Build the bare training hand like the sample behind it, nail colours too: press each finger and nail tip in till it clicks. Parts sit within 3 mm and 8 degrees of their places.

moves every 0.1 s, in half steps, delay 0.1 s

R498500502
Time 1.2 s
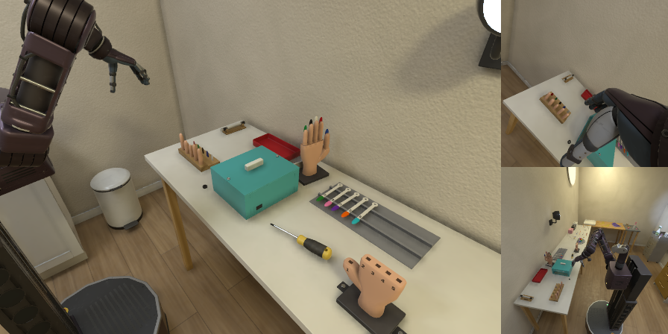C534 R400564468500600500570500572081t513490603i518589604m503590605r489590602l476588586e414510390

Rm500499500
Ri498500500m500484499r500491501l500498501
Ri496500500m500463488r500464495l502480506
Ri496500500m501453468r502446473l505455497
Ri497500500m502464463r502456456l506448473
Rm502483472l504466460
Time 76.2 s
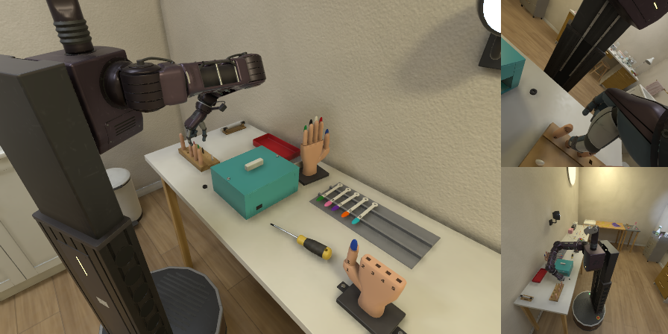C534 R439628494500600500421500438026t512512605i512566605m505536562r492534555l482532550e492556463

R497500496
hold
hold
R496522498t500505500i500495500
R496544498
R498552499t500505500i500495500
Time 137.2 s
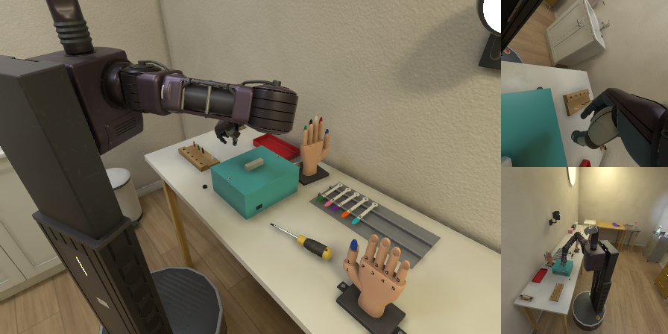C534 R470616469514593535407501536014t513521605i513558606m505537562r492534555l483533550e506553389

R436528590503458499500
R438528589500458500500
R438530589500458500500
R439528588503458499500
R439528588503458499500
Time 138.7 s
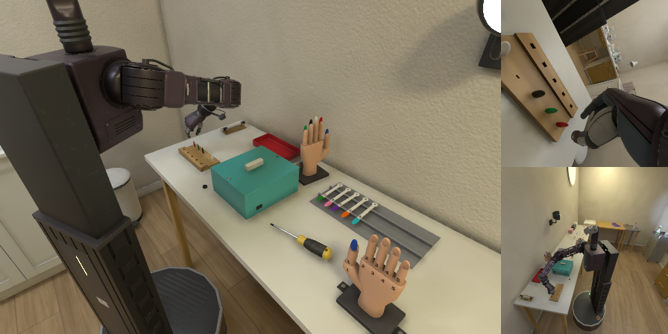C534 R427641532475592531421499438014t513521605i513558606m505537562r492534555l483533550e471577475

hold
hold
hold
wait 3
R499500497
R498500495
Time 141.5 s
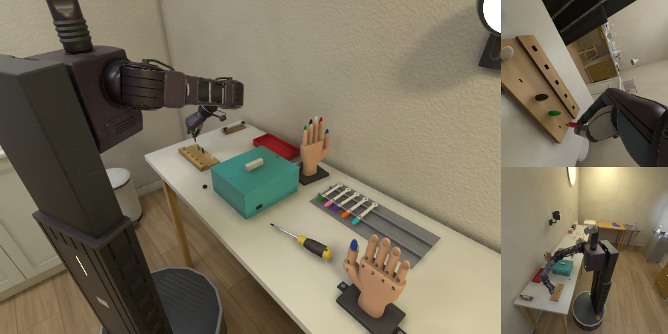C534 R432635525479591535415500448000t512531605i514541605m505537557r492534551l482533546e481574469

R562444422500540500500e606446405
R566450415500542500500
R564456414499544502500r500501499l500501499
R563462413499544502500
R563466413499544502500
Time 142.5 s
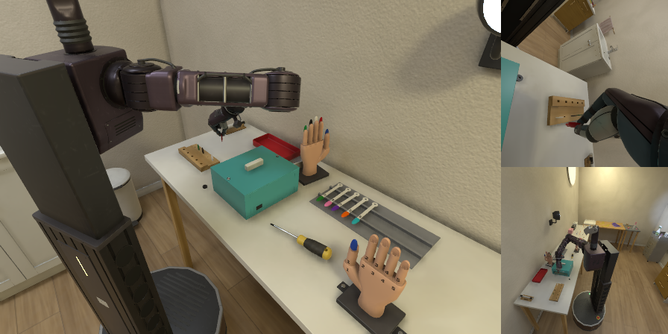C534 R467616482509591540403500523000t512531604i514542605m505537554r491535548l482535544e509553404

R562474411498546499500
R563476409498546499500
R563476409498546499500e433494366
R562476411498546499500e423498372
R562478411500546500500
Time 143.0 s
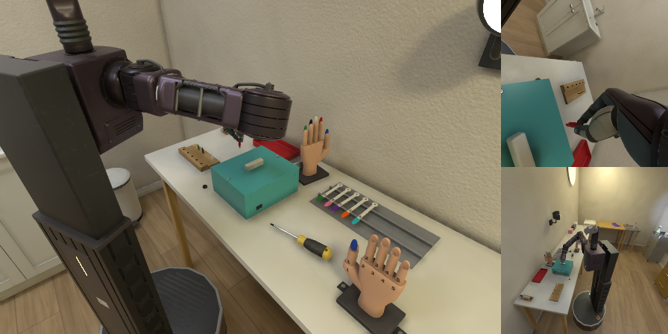C534 R486609455526591531423500564000t512531604i514542605m505537554r491535548l482535544e495551368

R562480411500546500500
R562480411498546499500
R560482410498546499500e410498431
R560482410500546500500e411502441
R561480408500548500500e420496455
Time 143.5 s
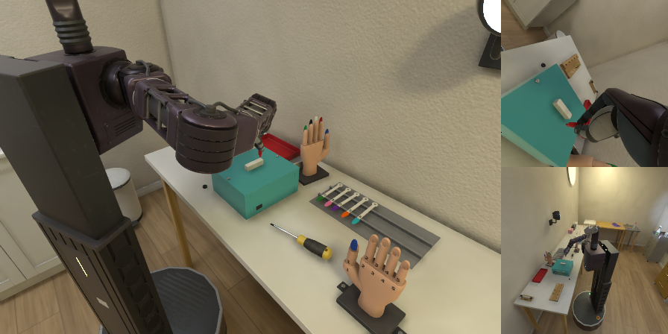C534 R503604430536591518457499590000t512531604i514542605m505537554r491535548l482535544e471550347

R561480408498548499500e429492464
R559482411498546499500e440496472
R560484410498546499500e445494480
R559484407498548499500e454492484
R556484408500546500500
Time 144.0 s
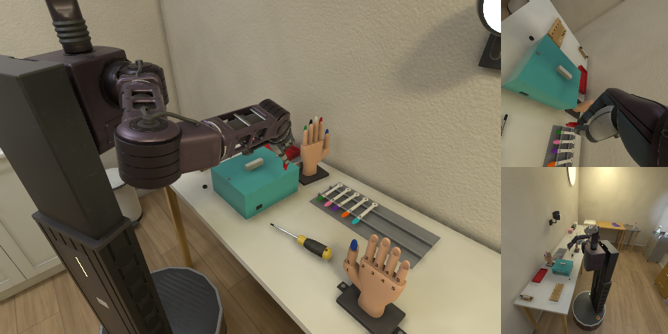C534 R517600407540591502494500600000t512531604i514542605m505537554r491535548l482535544e454548340

R556486408500546500500
R557486406498546499500
R556486408498546499500t503510497i501494498e489484499
R557486406498548499500e496486500
R555486407498548499500e502490501
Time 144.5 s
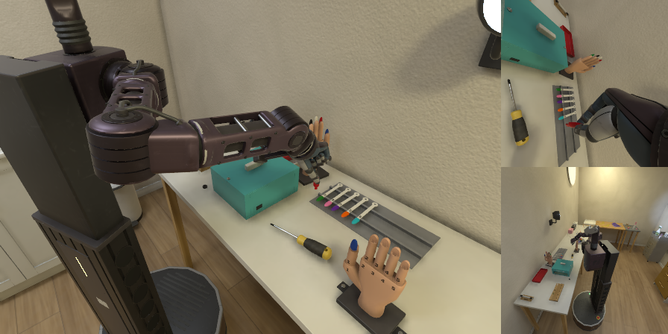C534 R533596381538592486536500593000t513531604i514543605m505537554r491535548l482535544e450545339

R554488404498548499500e510486503
R554490404500546500500
R553494406500546500500
R551496414498542499500
R540502430498534499500
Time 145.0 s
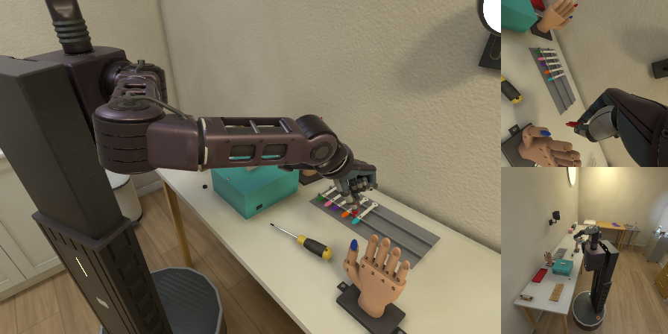C534 R546594354528592472571500571000t513532604i514543605m505537554r491535548l482535544e454541340

R528508452498526499500
R513514475
R505516496
R501510503
hold
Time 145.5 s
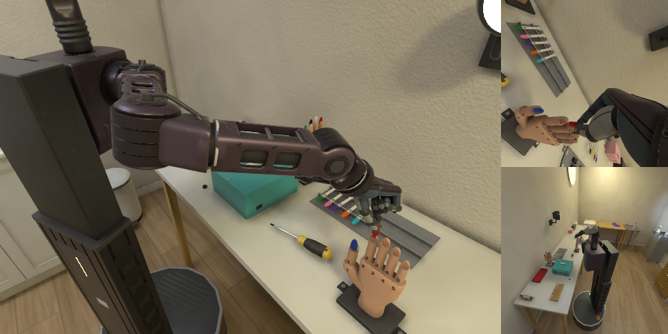C534 R550597347525592469578500562000t513532604i514543605m505537554r491535548l482535544e457541341

hold
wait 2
R497498505500502500500
R498498508
hold
hold
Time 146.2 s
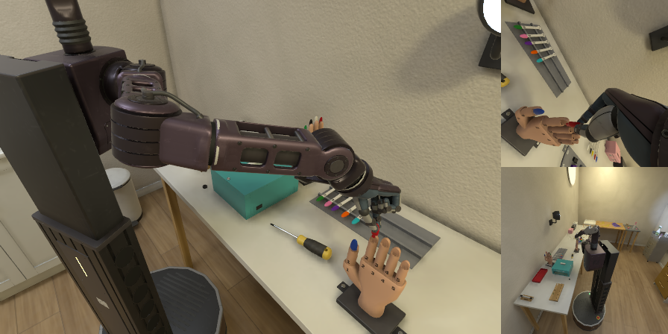C534 R550597348525592469579500562000t513532604i514543605m505537554r491535548l482535544e457541341

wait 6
R503508506498506504500e513500505
R505518507496512507500e522492510
R505518507497510505500
R503512504
R499508502
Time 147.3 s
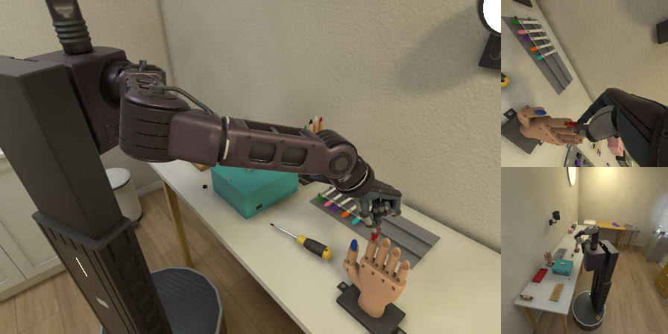C534 R551600348520592466582503557000t513532604i514543605m505537554r491535548l482535544e461540342

R496506503t501509497
R498504504
hold
hold
R501504503t502512496i501491497m500501499l500500499
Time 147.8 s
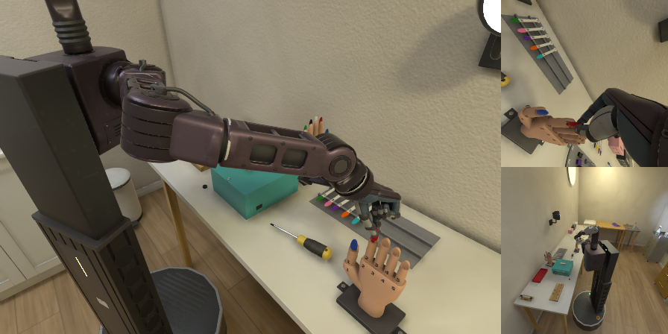C534 R551601348520592466582503557000t512532604i514543605m505537554r491535548l482535544e461540342

R498506504r500501499
R498506504t503512496
Ri502490496m500500499r500501499
hold
hold
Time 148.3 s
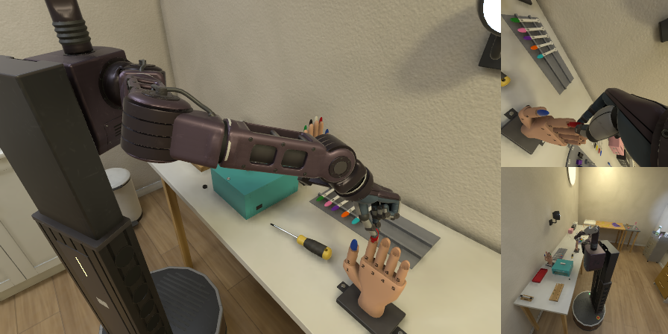C534 R551602348520592466582503557000t512532604i514543605m505538553r491536547l481535543e461540342

R501506503t503516494i502485494
R501508503498498499500t504517493i503484493
R500512500
R500518500i502484493
hold
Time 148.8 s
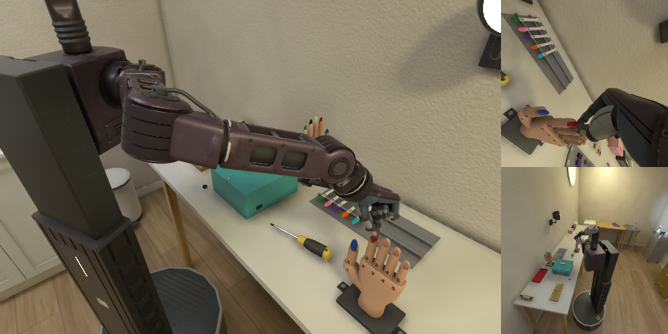C534 R551603348521591465582503557000t512533604i514543605m505538553r491536547l481535543e461541342

hold
hold
R499504502
R498498504
R498498504
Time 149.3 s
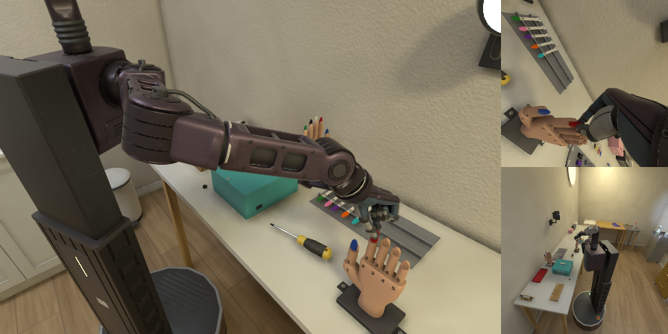C534 R551603348521591465582503557000t512533604i514543606m505538553r491536547l481535543e461541342

R498498504
hold
R498498504
hold
hold
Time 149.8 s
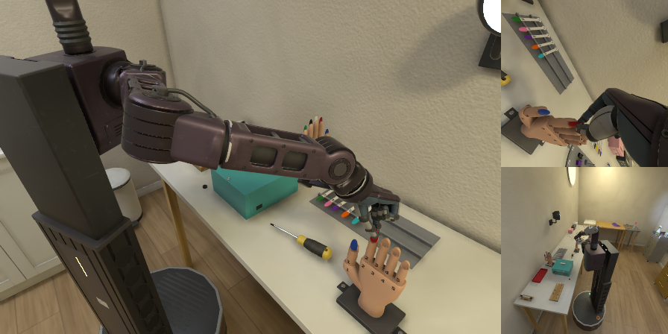C534 R551602348521592465582503557000t513533604i514543606m505538553r491536547l481535543e461540342

Rt502508497i502491497
R498500504t499500500i500499500
R498496504t500498500i500502500
R498488504t500496500i499504500
R496476507500496500500t500490499i498513499m500499502r500500501l500500501
R491468518500492500500t500487500i498519499m500499506r500498505l500500503
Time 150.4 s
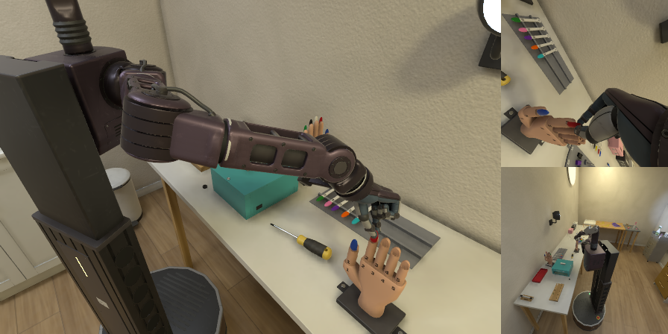C534 R551599349521592466581503559005t512526604i513549606m505537554r491536548l481535544e460539342

R469474545500476500500t500493500i499513498m500498506r500499503l500499503
R450486571500458500500i500505500m500498504r500498505l501497503e465516486
R439498588500448500500m500500504r500499504l501498503e463528485
R435506597500442500500m500501503e468532487
R434514598502442501500m500501503l500500502e472538489
